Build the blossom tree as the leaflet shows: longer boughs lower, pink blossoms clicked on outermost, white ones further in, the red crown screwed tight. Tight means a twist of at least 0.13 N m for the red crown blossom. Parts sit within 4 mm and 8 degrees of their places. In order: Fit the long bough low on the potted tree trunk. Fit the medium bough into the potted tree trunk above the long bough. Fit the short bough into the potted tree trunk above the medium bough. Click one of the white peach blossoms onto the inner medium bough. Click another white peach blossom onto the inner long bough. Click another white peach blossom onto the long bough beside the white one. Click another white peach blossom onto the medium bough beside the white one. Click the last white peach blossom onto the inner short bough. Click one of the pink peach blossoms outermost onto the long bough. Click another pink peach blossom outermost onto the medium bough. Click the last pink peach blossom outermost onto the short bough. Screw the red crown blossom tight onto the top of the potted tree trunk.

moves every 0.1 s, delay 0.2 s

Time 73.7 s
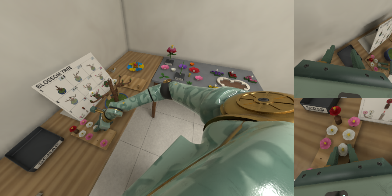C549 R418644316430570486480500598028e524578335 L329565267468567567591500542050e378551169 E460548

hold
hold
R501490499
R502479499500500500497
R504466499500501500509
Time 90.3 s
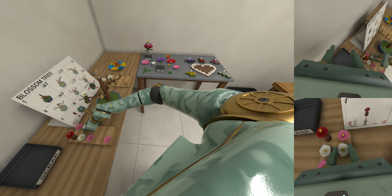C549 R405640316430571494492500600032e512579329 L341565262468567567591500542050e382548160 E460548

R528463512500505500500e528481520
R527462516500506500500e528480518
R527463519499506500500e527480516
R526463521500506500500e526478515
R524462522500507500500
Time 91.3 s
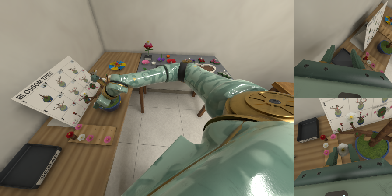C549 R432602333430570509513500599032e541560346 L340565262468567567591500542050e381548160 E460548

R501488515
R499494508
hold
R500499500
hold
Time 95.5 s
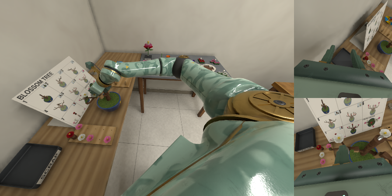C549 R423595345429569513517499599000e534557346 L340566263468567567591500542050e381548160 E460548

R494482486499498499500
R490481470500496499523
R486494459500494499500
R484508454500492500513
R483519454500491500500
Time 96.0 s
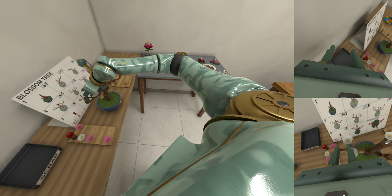C549 R420589336430571510513500599023e531553346 L340565262468567567591500542050e381548160 E460548

R484525456500490500511
R486531460500490500500
R487536465500490500500e482519488
R489541471500490500500e485520488
R491544477500491500500
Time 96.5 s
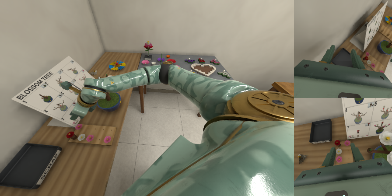C549 R411602313430571497496500600047e519560341 L340566262468567567591500543050e381548160 E460548

R493545483500492500500
R495543488500493500500
R498534494500495500500
R499523498
R500511500500499500500
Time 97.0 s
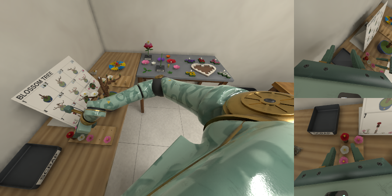C549 R407626302432572486480500598047e513572334 L341565262468567567591500543050e381548160 E460548

hold
hold
R497509499
R494519498
R493524498
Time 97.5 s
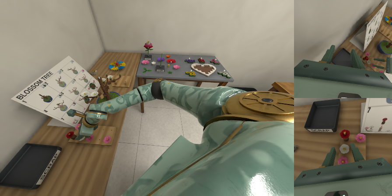C549 R407630302432571485479500598047e512575332 L340565262468567567591500542050e381548160 E460548

R494523499
R495520499
R496515499
R499508499
hold
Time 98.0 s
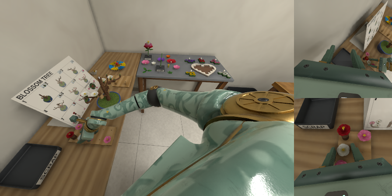C549 R403641301432571485478500598047e508580326 L341565262468567567591500543050e381548160 E460548

hold
hold
R500499500500500500485
hold
hold
hold
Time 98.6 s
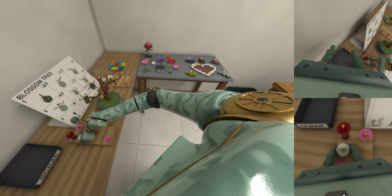C549 R403644301432571485479500598045e508582325 L341565262468567567591500542050e382548160 E460548

hold
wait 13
R501491501
R503481503500501500500
R511473510500502500500
R519470518500504500500e521484522
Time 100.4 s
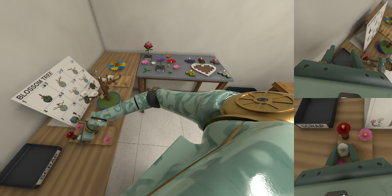C549 R403642301432571485479500598033e508581325 L341565262468567567591500542050e382548160 E460548

R525468524500506501500e527482524
R528469527500506500500e531483522
R529470529500507500500e532484520
R529470530500508500500
R530470531499508500500
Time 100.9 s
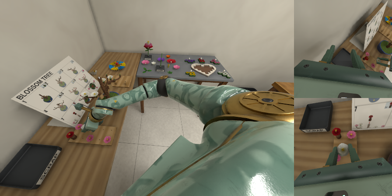C549 R413627311430571491487500599033e520573336 L340565262468567567591500542050e381548160 E460548

R529470531499508500500
R530471531500509500500
R530471531500509500500
R530472531500509499500
R530472532500509500500
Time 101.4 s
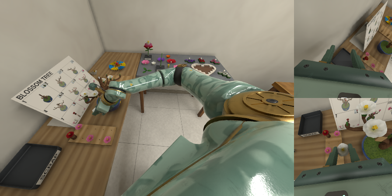C549 R429610328429571502502500600033e538564344 L341565262468567567591500542050e381548160 E460548

R530472532500508500500e531479503
R529472533500508500500e529477502
R529472533500508500500e528481499
R529473533500507500500e527484497
R527475532500506500500
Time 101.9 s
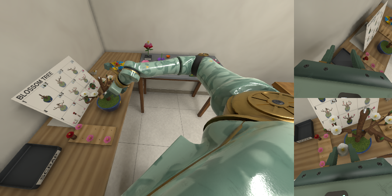C549 R445595346431571513519500598033e555553346 L340565262468567567591500542050e381548160 E460548

R523478530500506500500
R515484524500504500500
R507490518500502500500
R502496510
hold
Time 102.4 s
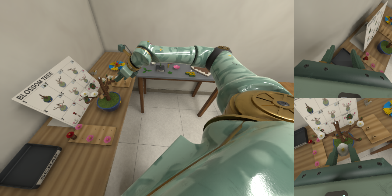C549 R457584361432571520529500596033e567547345 L340566262468567567591500542050e381548160 E460548

hold
hold
R494502502
R487503504
R482504505
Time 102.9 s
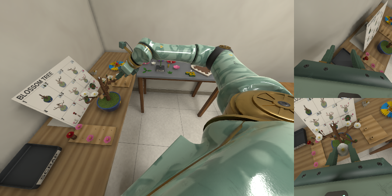C549 R457583365433571521530500595033e567547345 L340566262468567567591500542050e381548160 E460548

R482505506
R484506506500501500500
R487506505
R492506502
R497507500
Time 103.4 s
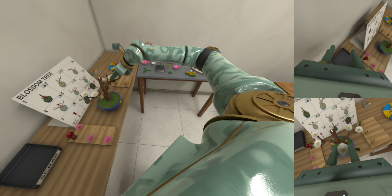C549 R448586368433571521530500595033e558549347 L340566262468567567591500543050e381548160 E460548

R500507500
R501506500
R501504500
hold
hold
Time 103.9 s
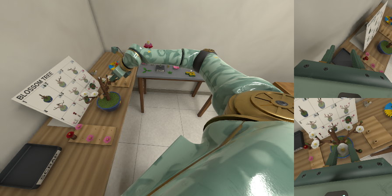C549 R447590368433571521530500595033e556551347 L340566262468567567591500542050e381548160 E460548

R500499500500500500510
hold
R500498499
R501493499
R501487499
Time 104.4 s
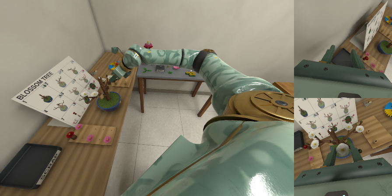C549 R447590368433571521531500595043e556551347 L340566262468567567591500542050e381548160 E460548

R500485499
R500486500
R500491500
R501496500500500500460
R500499500500500500460
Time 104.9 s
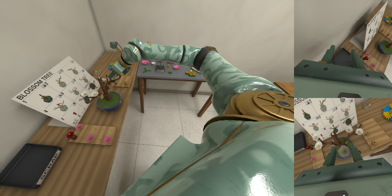C549 R447583368433571521531500595043e556548347 L340566262468567567591500542050e381548160 E460548

R500502500500500500468
R500507500
R501510500
R501511499
R501512499
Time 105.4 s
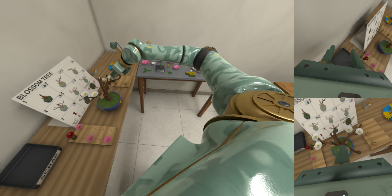C549 R447585368433571521530500595000e556549347 L340566262468567567591500542050e381548160 E460548

R500512500
hold
hold
R499500501
R498490498499500498510
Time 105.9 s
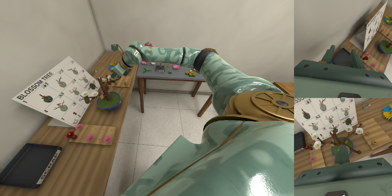C549 R447586369432570522530500595000e556550347 L340566263468567567591500542050e381548160 E460548

R493486485500497499509e494490502
R488489469500495499518
R484501458500492499500
R481512454500490499509
R481518454500489499500
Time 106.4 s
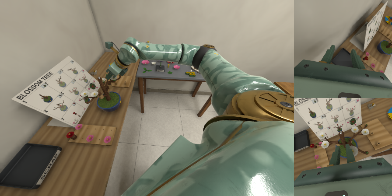C549 R443582360432572518525500597018e554547348 L340565262468567567591500542050e381548160 E460548

R481520454499489499510
R482522454500488499500
R483524455500488499510
R483526457500487499500e477512497
R483528458500487499500
